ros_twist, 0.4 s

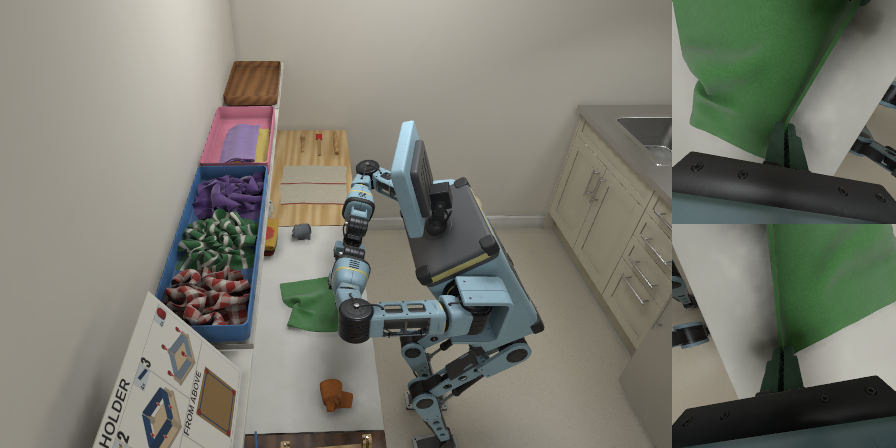R 410 -182 40, 23 13 -96, 97 -5 22, 3. L 436 -24 52, 20 1 -98, -98 -4 -20, 3. Base. Camera 532 1171 1348, -5 -78 -62, -100 5 2

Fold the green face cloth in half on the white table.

right_twist: {linear: {x: 0.000, y: -0.054, z: -0.002}, angular: {x: -0.06, y: 0.04, z: 0.01}}
right_gripper: {position: 0.004}
left_twist: {linear: {x: -0.023, y: -0.060, z: -0.025}, angular: {x: -0.07, y: -0.15, z: -0.08}}
left_gripper: {position: 0.005}
cmd_vel: {linear: {x: 0.000, y: 0.000}, angular: {z: 0.000}}
